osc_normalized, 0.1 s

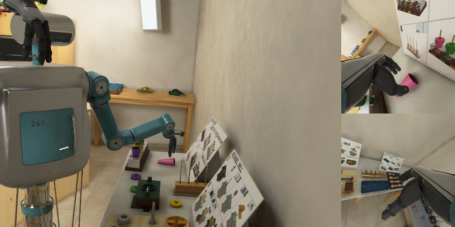R 438 -177 611, 0 0 -100, 100 0 0, 96, tips 15 -12 123, 21 106 124, 4 106 125. L 66 713 74, 0 0 -100, 55 -83 0, 50, tips 15 -14 125, 21 -80 126, 4 -79 125. Base. Camera 1221 -502 662, -68 70 -21, 70 71 7

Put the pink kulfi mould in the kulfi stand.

[0.000, 0.000, 0.000, 0.000, 0.000, 0.000, -1.00, 0.000, 0.000, 0.000, 0.000, 0.000, 0.000, 0.000, 0.000, 0.000, 0.000, 0.004, -0.051, 0.000, 0.000, 0.000, -0.04, 0.000, 0.000, 0.000, 0.000, 0.000, 0.000, 0.000, 0.000, 0.000, 0.000, 0.000, 0.000]
